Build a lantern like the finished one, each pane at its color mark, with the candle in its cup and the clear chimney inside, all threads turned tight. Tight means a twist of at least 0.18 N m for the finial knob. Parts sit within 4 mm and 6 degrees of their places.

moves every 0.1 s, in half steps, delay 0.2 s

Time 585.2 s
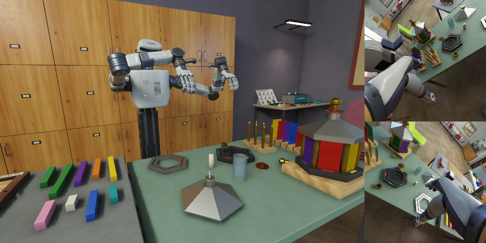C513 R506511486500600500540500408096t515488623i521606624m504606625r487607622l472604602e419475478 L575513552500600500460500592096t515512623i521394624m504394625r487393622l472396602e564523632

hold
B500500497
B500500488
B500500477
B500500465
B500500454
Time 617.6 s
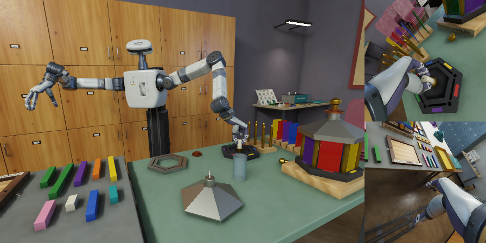C513 R315524476500600500465500406096t515488623i521606624m504606625r487607622l472604602e290492574 L572578465500600495401500484014t515470625i523441625m506440625r490457556l478458551e551471521

hold
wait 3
Lt501494499i500503499m500502499
Lt499500500i500501500m500501500
Lt500502500i500498500m500498500
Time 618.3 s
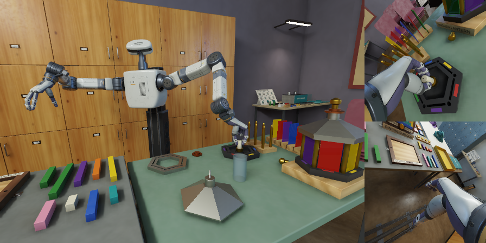C513 R315524476500600500465500406096t515488623i521606624m504606625r487607622l472604602e290492574 L572578465500600495401500484015t515470625i523441625m506440625r490457556l478458551e551472521

Lt500504500i500496500m500496500
Lt500509500i500487500m500488500r500501502l500501501
Lt500513500i500483500m500484500r500504503l500500503
Lt500509500i500487500m500488500r500501505l500501504
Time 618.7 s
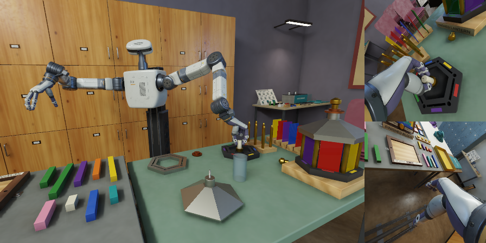C513 R315524476500600500465500406096t515488623i521606624m504606625r487607622l472604602e290492574 L572578465500600495401500484025t515475625i524436625m506435626r490457556l478458551e551472521

Li500494500r500501503
Lr500499505l501502505
Lr500501505l501502503
Lt500499500r500501505l501501503
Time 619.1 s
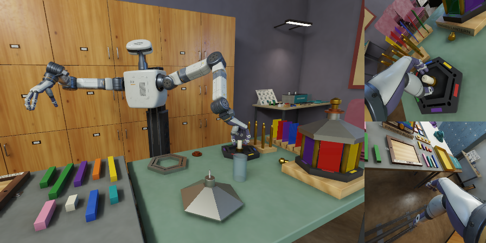C513 R315524476500600500465500406096t515488623i521606624m504606625r487607622l472604602e290492574 L572578465500600495401500484046t515484625i524423625m506423626r490459561l478460556e551472521

Lr500500502
Lr500500501l500500501
Ll500500501
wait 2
L500484500
L500454500
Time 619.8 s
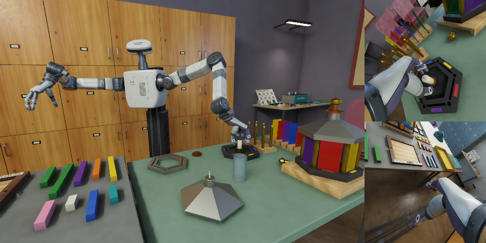C513 R315524476500600500465500406096t515488623i521606624m504606625r487607622l472604602e290492574 L572578465500600495401500484045t515483625i524423625m506423626r490460566l479461560e551472521

L505428493496496498500
L516420485493492495500
L530442473488484492500e491478502
L543478461481476490500e501512489
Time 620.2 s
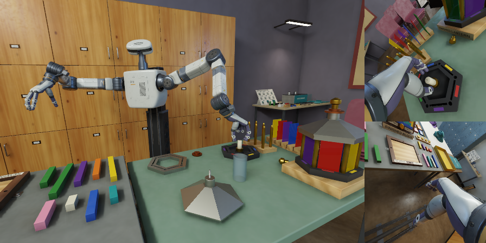C513 R315524476500600500465500406096t515488623i521606624m504606625r487607622l472604602e290492574 L572569464501600494401500483045t515483625i524423625m506423626r490460566l479461560e549463523

L552510453477472489500
L555526451475470487500
L555528451474470486500
L552528450475470484500
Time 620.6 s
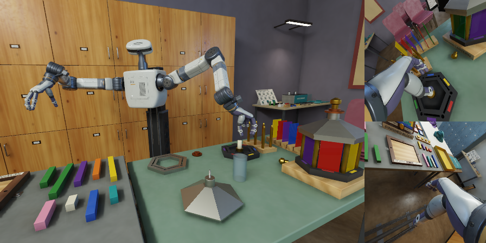C513 R315524476500600500465500406096t515488623i521606624m504606625r487607622l472604602e290492574 L581565456510598482405503468045t515483625i524423625m506423626r490460566l479461560e550470521

L548524454478474487500
L539520462481478490500e525622513
L536514471484482491500e522656537
L534516478484482491500
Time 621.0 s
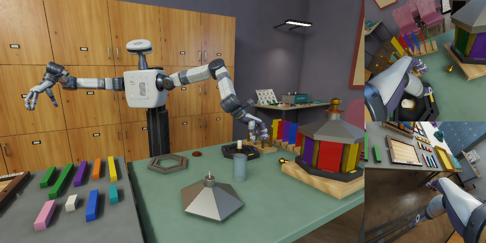C513 R315524476500600500465500406096t515488623i521606624m504606625r487607622l472604602e290492574 L591570446522593471413505450045t515483625i524423625m506423626r490460566l479461560e554489520

L540520472484478491500e479656503
L539522457479476489500e455632471
L541530450478474487500e441602443
L544534447477472486500
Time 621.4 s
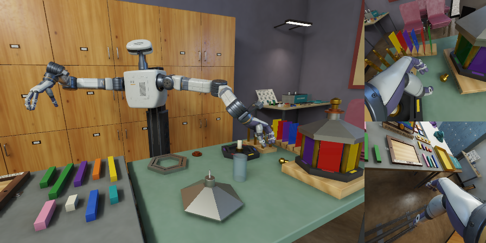C513 R315523476500600500465500406096t515488623i521606624m504606625r487607622l472604602e290492574 L599573441532588464421503438045t515483625i524423625m506423626r490460566l479461560e552519522

L536538457481478488500
L520544471488488489500
L508536488495496494500
L503520495
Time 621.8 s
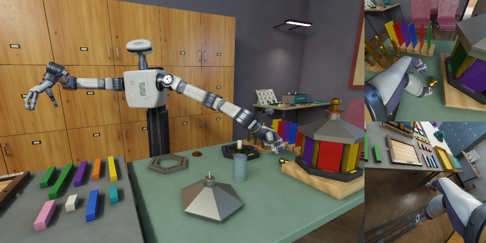C513 R315524476500600500465500406096t515488623i521606624m504606625r487607622l472604602e290492574 L607579433543581460432500427045t515483625i524423625m506423626r490460566l479461560e542529511

L501504499
hold
hold
hold
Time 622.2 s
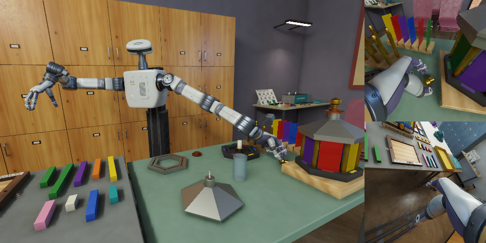C513 R315523476500600500465500406096t515488623i521606624m504606625r487607622l472604602e290492574 L608584432546579459433500425045t515483625i524423625m506423626r490460566l479461560e538531507

hold
L500508500
L501516499
L501522499
L501520499499502499500
L501518501
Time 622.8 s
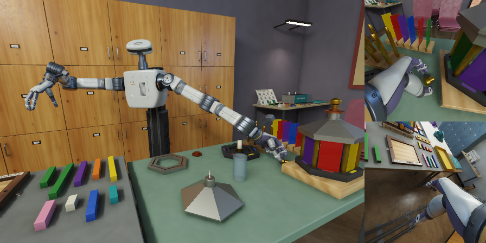C513 R315524476500600500465500406096t515488623i521606624m504606625r487607622l472604602e290492574 L608586431546579459433500425045t515483625i524423625m506423626r490460566l479461560e537532506

L501516501
L500510500
hold
hold
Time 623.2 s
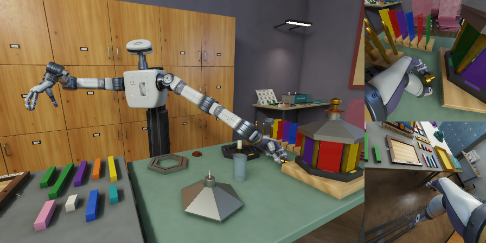C513 R315523476500600500465500406096t515488623i521606624m504606625r487607622l472604602e290492574 L608589431546578458433500426045t515483625i524423625m506423626r490460566l479461560e536533506

hold
Lt500494500i500505500m500505500
hold
Lt500494500i500505500m500505500
Lt500494500i500505500m500505500
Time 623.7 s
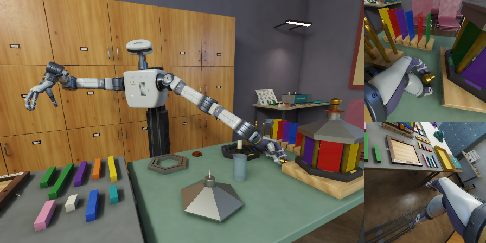C513 R315524476500600500465500406096t515488623i521606624m504606625r487607622l472604602e290492574 L608589431546578458433500426040t515480625i524426625m506425626r490460566l479461560e536533506

Lt500495500i500505500m500505500
Lt500494500i500505500m500505500
Lt500494500i500505500m500505500
Lt500499500i500503500m500506500
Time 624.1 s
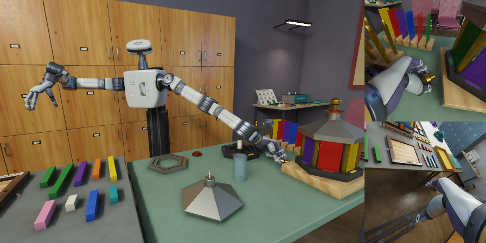C513 R315524476500600500465500406096t515488623i521606624m504606625r487607622l472604602e290492574 L608589431546579458433500426027t515474625i524432626m506431626r490460566l479461560e536533506

Lt500495498i500502499m500502499
Lt501490497i499503499m500503498r500500498l500500498
Lt501487496i499503499m500503498r500500497l501500497
Lt500491497
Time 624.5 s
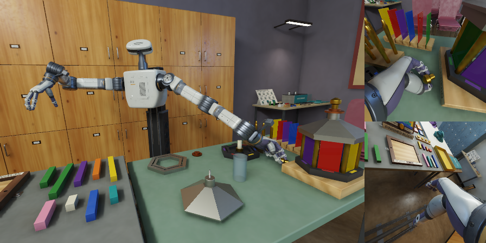C513 R315524476500600500465500406096t515488623i521606624m504606625r487607622l472604602e290492574 L608589431546579458433500426025t515473625i524434625m506433626r490460566l479461560e536533506

L500496500t500492498r500500497l501499497
L494476500504502502500r500500497
L487454501510506502500l500500498
L472456501520514504500r500500497l500500498
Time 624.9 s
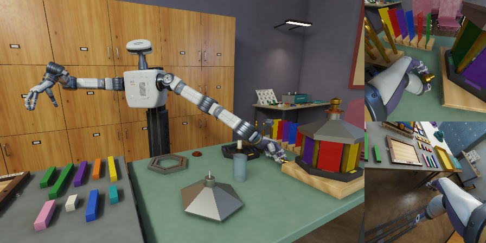C513 R315524476500600500465500406096t515488623i521606624m504606625r487607622l472604602e290492574 L608589431546579458433500426024t515472624i524434625m506433625r490460562l479460556e536533506

L456472502527520506500
L448488501532524509500t501490498i500505499m500505498r500499497l500499498
L446492500534524508500t501489498m500506498l500499498
L446494500535526506500t501489497
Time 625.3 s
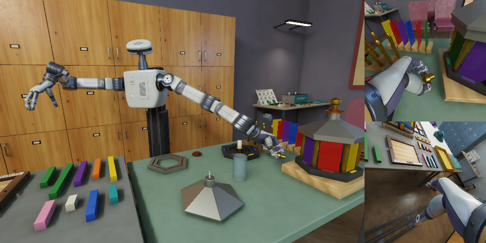C513 R315523476500600500465500406096t515488623i521606624m504606625r487607622l472604602e290492574 L602582432539585465426507433024t515472624i524434625m506433625r490460559l479460553e541530510

L446496500534526508500r499499499l500499499
L446494500535526509500t501489497l500499499
L446494500535524509500r500499499
L445494498535524509500
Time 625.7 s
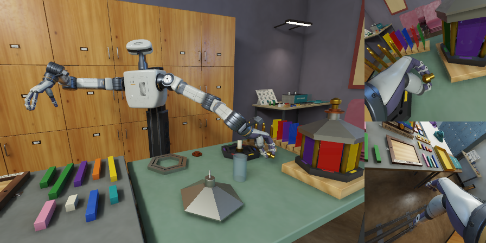C513 R315524476500600500465500406096t515488623i521606624m504606625r487607622l472604602e290492574 L591581433530593480415517450023t515471624i524434625m506433625r490459557l478459552e541530511

L445496498534524508500
L445496498534524508500r499498499
L445496501535526509500e494494487
L443496500535526509500
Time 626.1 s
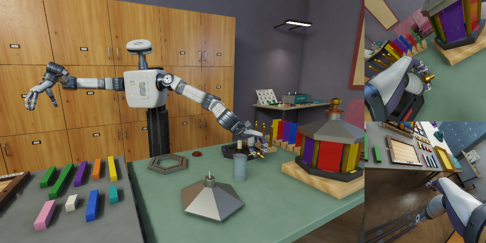C513 R315524476500600500465500406096t515488623i521606624m504606625r487607622l472604602e290492574 L581581433524597496408521466023t515471624i524434625m506433625r490458556l478458551e540530509

L445496498534524508500
L444498497534524508500
L445498498534524508500
L443498500535526509500
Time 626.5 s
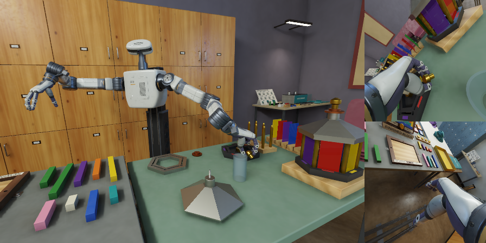C513 R315523476500600500465500406096t515488623i521606624m504606625r487607622l472604602e290492574 L569580434519597517403521490023t515471624i524434625m506433625r489457556l478458551e537530505

L443496500535526509500
L443496500535524509500
L443498500534524508500
L443500500534524508500
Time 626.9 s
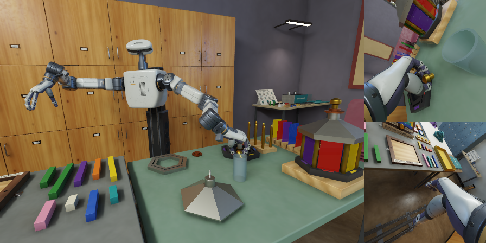C513 R315523476500600500465500406096t515488623i521606624m504606625r487607622l472604602e290492574 L558579434519591536402516511023t516471624i524434625m506433625r489457556l478458551e533530502

L443498500534526508500
L442498501535524509500i499505499
L441498500535524509500e473496476
L441500500534526508500e479480471
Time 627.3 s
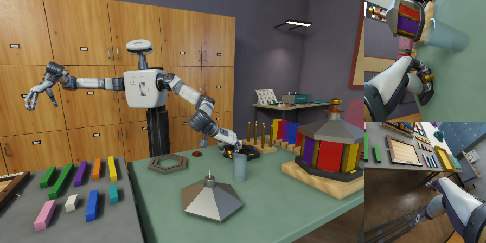C513 R315524476500600500465500406096t515488623i521606624m504606625r487607622l472604602e290492574 L547579435522582553405506530023t516471624i524434625m506433625r489457556l478458551e528531498

L442500501534526508500e485462468
L442502501534524508500e479464468
L448508501532522509500e473476470
L460526501524516506500e471496480
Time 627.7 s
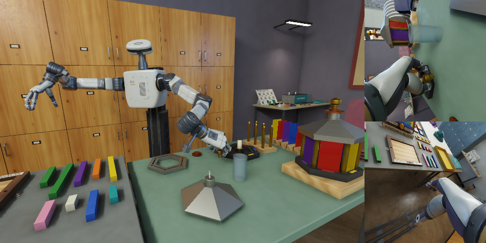C513 R315523476500600500465500406096t515488623i521606624m504606625r487607622l472604602e290492574 L536579436528570566411492545023t516471624i524434626m506433625r489457556l478458551e524526492

L479540500514510504500e475510487
L493534501
hold
hold
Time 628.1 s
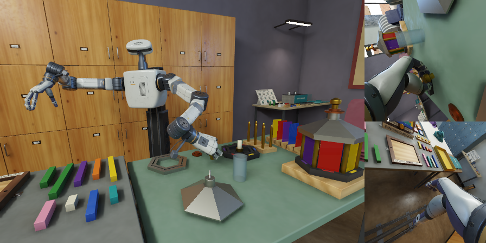C513 R315524476500600500465500406096t515488623i521606624m504606625r487607622l472604602e290492574 L529583436533560573416482552023t516471624i524434626m506433625r489457556l478458551e520527489

hold
hold
hold
hold
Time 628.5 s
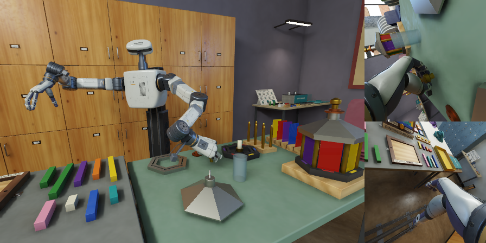C513 R315524476500600500465500406096t515488623i521606624m504606625r487607622l472604602e290492574 L529584436532561573416482552023t516471624i524434626m506433625r489457556l478458551e520527489

L500508500
L500514500501500501500
L500516500
L500512500501500501500
hold
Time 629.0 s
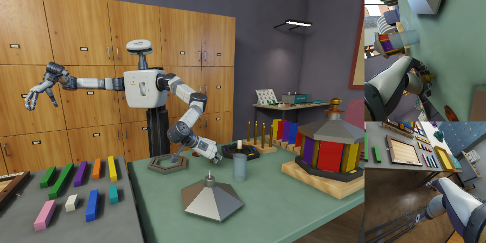C513 R315524476500600500465500406096t515488623i521606624m504606625r487607622l472604602e290492574 L530586436532560573417481552023t516471624i524434626m506433625r489457556l478458551e519528489

L500502500
Lt500490498i499506498
hold
hold
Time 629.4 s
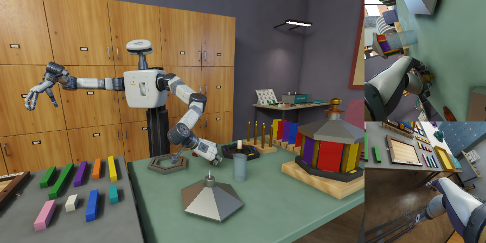C513 R315524476500600500465500406096t515488623i521606624m504606625r487607622l472604602e290492574 L530587436532560573417481552023t516471624i524434626m506433625r489457556l478458551e518528489

L500500500
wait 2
Lt500494499i499502499m500503499
Lt500500499i500501500m500501500
Lt500502500i500498500m500498500
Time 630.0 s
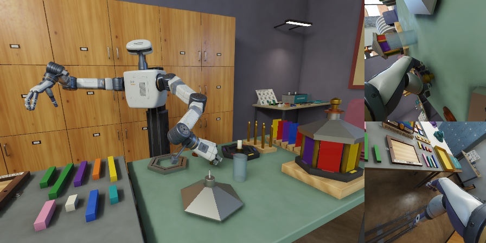C513 R315524476500600500465500406096t515488623i521606624m504606625r487607622l472604602e290492574 L530587436532560573417481552023t515472625i524435625m506433625r489457556l478458551e518528489

Lt500504500i500496500m500496500
Lt500511500i500489500m500489500r500501502l500501501
Lt500520500i500478500m500481500r501504504l500500503
Lt500517500i500483500m500485500r500501505l500501503
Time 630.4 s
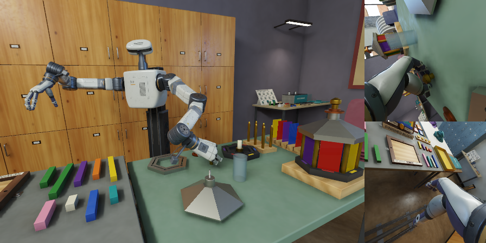C513 R315524476500600500465500406096t515488623i521606624m504606625r487607622l472604602e290492574 L530587436532560573417481552030t515475625i524431625m506430625r489457556l478458551e518528489

Lt500510500r500501503l501502506
Li499499500r500499504
Ll500500503
Lr500499503l500500502
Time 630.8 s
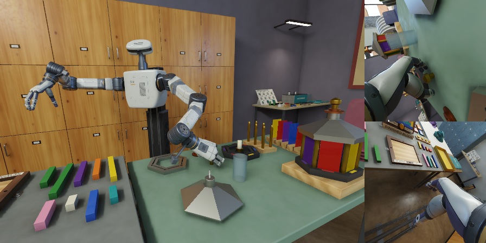C513 R315524476500600500465500406096t515488623i521606624m504606625r487607622l472604602e290492574 L530587436532560573417481552065t515493625i524413625m506414625r490459561l478460556e518528489

Lr500500502
hold
Lr500501501
L500482500r500501501l501500501
L500452500
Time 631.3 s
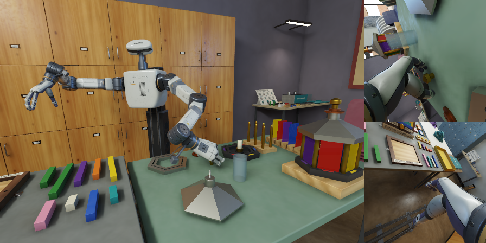C513 R315524476500600500465500406096t515488623i521606624m504606625r487607622l472604602e290492574 L530587436532560573417481552065t515494625i523414625m506413625r490459565l478461559e518528489

L503418495497500503500r500501501e530454500
L508398488491502505500r500500501e540428499
L518400478482504510500e546424507
L527422467474508516500
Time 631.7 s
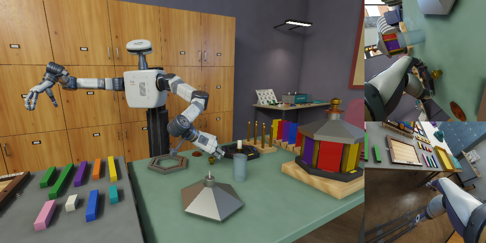C513 R315524476500600500465500406096t515488623i521606624m504606625r487607622l472604602e290492574 L530574435531563571417481553065t515494625i523414625m506413625r490460566l479461560e523520489

L535448458469510520500
L537468454465510521500
L537480454463510522500
L537488454463510522500
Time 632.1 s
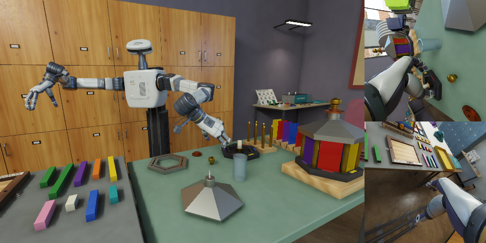C513 R315524476500600500465500406096t515488623i521606624m504606625r487607622l472604602e290492574 L536563427527578556423483561065t515494625i523414625m506413625r490460566l479461560e532512493

L538492455463510522500
L538492455463510522500
L538492455462510521500
L538492455462510521500
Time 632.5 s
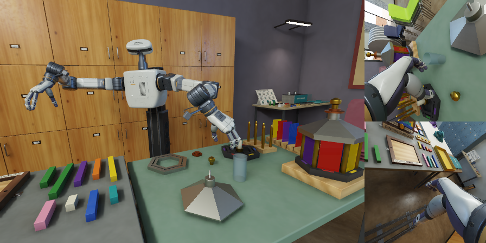C513 R315524476500600500465500406096t515488623i521606624m504606625r487607622l472604602e290492574 L542562417517593534429488570065t515494625i523414625m506413625r490460566l479461560e539510499

L538494455464510519500
L538496455465510521500
L532510463471508518500
L522530477479504513500
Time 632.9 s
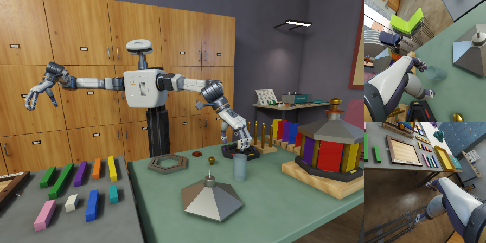C513 R315523476500600500465500406096t515488623i521606624m504606625r487607622l472604602e290492574 L549561408506599510435496576065t515494625i523414625m506413625r490460566l479461560e544508504

L509538489488502505500
L503524495
L501508499
hold
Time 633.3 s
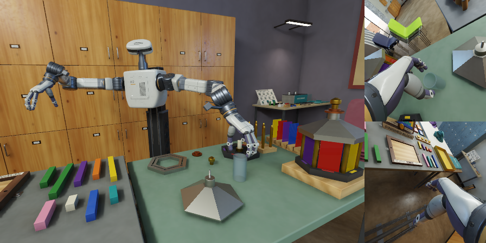C513 R315524476500600500465500406096t515488623i521606624m504606625r487607622l472604602e290492574 L552566404500600500437500578065t515494625i523414625m506413625r490460566l479461560e545509506

hold
hold
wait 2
L500510500t500497500i500505500m500505500
L500522500
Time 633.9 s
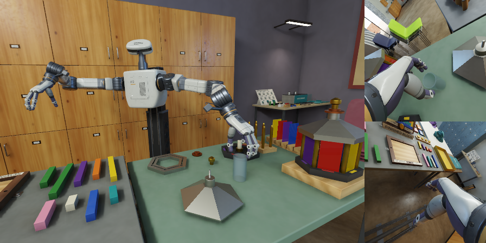C513 R315524476500600500465500406096t515488623i521606624m504606625r487607622l472604602e290492574 L552566404500600500437500578065t515494625i523414625m506413625r490460566l479461560e545509506

L501530501t500496500i500505500m500505500
L501530501t500497500i500505500m500505500
L501528501t500496500i500505500m500505500
L500524500i500505500m500505500
